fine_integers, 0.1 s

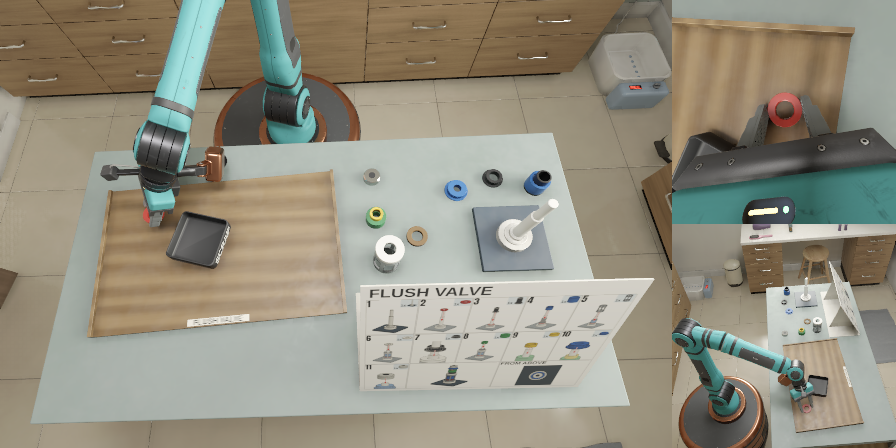R 324 -512 904, -12 -51 -85, -97 22 0, 46. Base. Camera 868 -363 1688, -31 20 -93, 60 80 -3
32423,-51161,90419,16680,-20903,4627,4631,0,0,0

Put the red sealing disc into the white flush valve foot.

32393,-51182,90417,16688,-20903,4627,3476,6,-8,0
